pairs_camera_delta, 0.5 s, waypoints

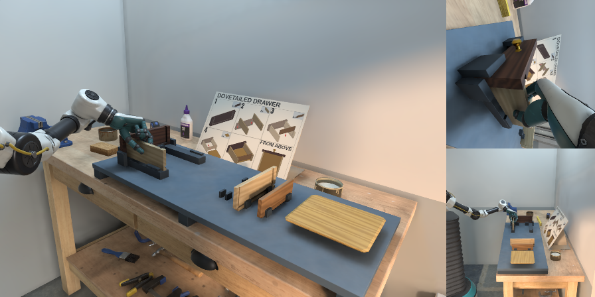R -261 2 1006, 53 84 -12, 61 -28 75, 7, tips 15 35 124, 24 57 126, 6 58 125, -10 43 56, -22 42 50. Base. Camera 462, 4 -94 -32

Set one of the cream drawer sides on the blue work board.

position x=-2 y=+2 z=+0 rotation rx=+0.4 ry=+1.5 rz=+1.1 grip=-7 thumb thumb_x=+4 thumb_y=+18 thumb_z=-7 index index_x=-2 index_y=-12 index_z=-4 middle middle_x=-1 middle_y=-6 middle_z=-3 ring ring_x=+0 ring_y=+0 ring_z=+0 little little_x=+1 little_y=+0 little_z=+1 | base forward=+0 left=+0 turn_left=+0.0
